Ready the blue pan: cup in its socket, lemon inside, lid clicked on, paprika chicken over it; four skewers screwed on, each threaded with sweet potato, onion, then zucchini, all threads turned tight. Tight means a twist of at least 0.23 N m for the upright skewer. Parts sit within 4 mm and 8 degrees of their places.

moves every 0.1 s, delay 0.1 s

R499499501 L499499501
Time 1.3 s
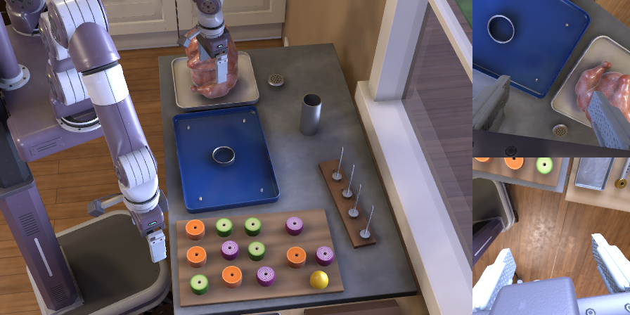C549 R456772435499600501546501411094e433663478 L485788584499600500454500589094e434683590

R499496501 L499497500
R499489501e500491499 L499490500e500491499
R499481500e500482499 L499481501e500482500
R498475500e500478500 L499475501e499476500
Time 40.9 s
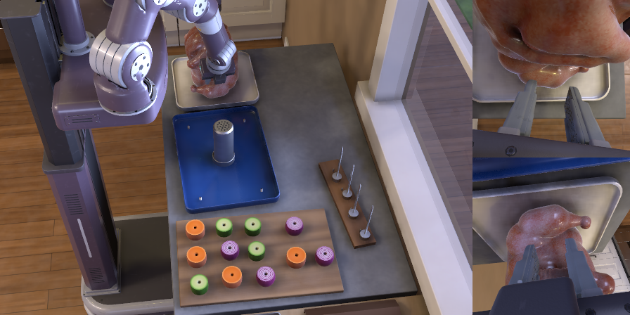C549 R484819609489587548403500477034e472707554 L478819656499587450400500503035e468702669

R497500506 L501500487
R498499504 L500499492
L500499496
hold
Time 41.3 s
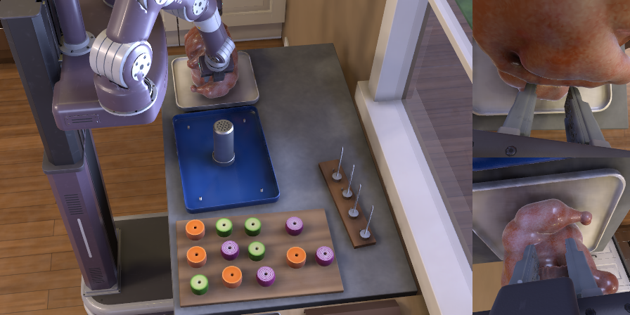C549 R484819612489587548403500477034e472708555 L478819653499587450400501503035e470701668

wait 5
R499499498
hold
hold
hold
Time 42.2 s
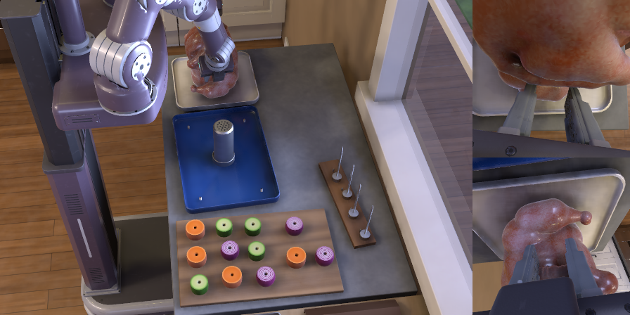C549 R484819611489587548403500477034e472708555 L478819653499587450400501503035e470701668

R499499501 L499499497
R499499503 L500499494
R498499505 L500499493
R498499508 L500499492
R498498509501500500500 L499499490
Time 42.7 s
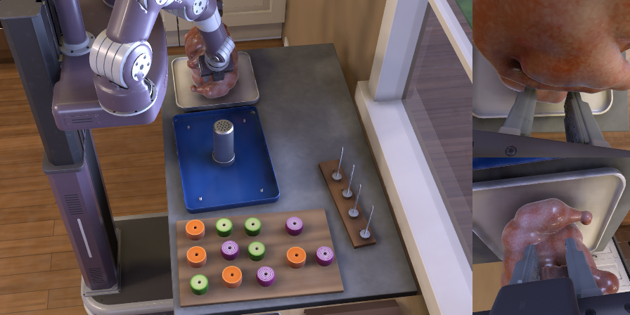C549 R483819612489587548403500477034e472708556 L479819652499587451400501503035e470701667

R499497510 L499499489
R499496511 L498499488
L498499488
R499496510
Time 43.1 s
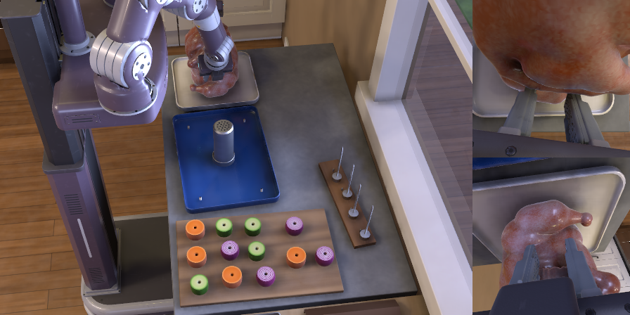C549 R483820613489588547402499478034e471708557 L479819651500588452400501502035e471700666

R499496510 L497499487
hold
R500496510
L497500487
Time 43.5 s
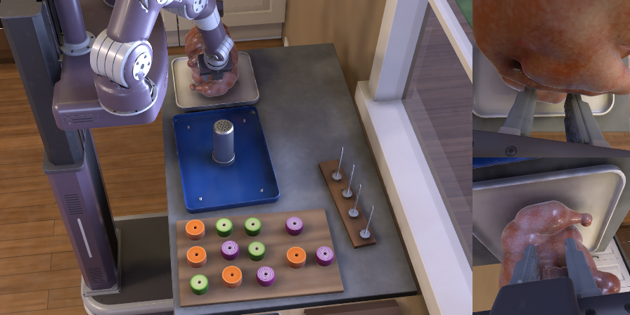C549 R483820613489588547402499478034e471708557 L479819651500588452400501502035e471700666

R499496510
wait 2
R500488510 L497492488
R500480510 L497484488
R500471509 L498475487
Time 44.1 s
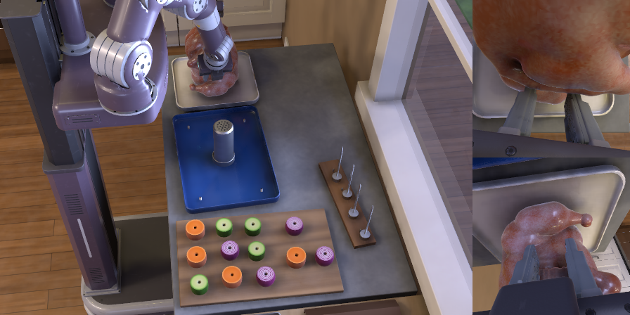C549 R483818613489588547402499479034e471706557 L479817651500588452400501502035e471697666

R501466506 L498470484
R504462501 L500466479
R507460497503497499500 L503464474
R510461491 L506465469496501501500
